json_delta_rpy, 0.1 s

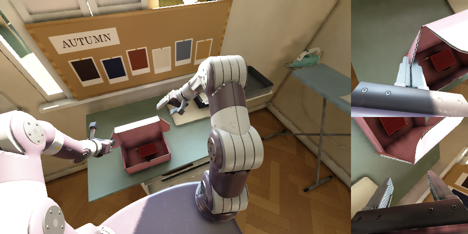R 510 -175 1066, 33 54 -78, 18 77 61, 75. L 474 127 983, 51 -36 -78, -57 -82 0, 6. Base. Head -22 51. Camera 14 -29 1643, 58 -23 -78, -37 -93 0

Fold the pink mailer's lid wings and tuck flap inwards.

{"left": {"grip": 0.06}}
